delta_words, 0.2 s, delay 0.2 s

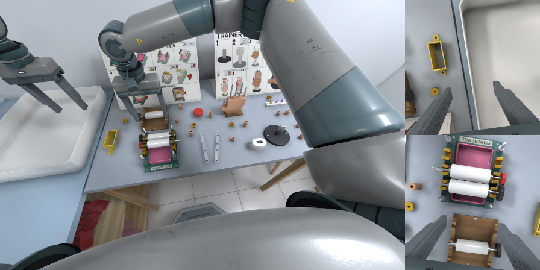R -203 398 370, 0 100 -1, -99 -1 -17, 99. L -488 353 371, 0 100 1, -99 0 -17, 80. Camera 500, 0 82 57, 100 0 0

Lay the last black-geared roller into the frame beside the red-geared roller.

R left 26 down 34 away 77 tipaway 1 cw 1 L right 0
